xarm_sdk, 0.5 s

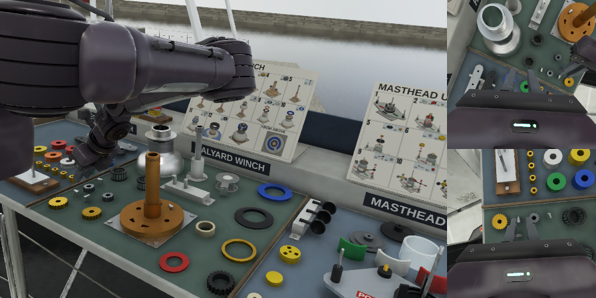R 408 148 67, 0 57 -82, 100 -1 -1, 19. L 565 216 184, 14 -39 -91, -94 -34 0, 25. Base. Camera -148 -561 501, 82 44 -37, 50 -86 8
right.set_servo_cartesian([408.1, 148.2, 67.4, -179.5, -34.6, 89.1])
right.set_gripper_position(149)
left.set_servo_cartesian([565.1, 216.4, 184.4, 180.0, -24.7, -70.2])
left.set_gripper_position(190)
base.move(0.0, 0.0, 0.0)

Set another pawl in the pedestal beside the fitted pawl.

right.set_servo_cartesian([398.3, 162.7, 53.9, -180.0, -36.0, 89.3])
left.set_servo_cartesian([564.9, 216.1, 184.3, 180.0, -24.8, -70.2])
base.move(-0.1, 0.0, 0.0)
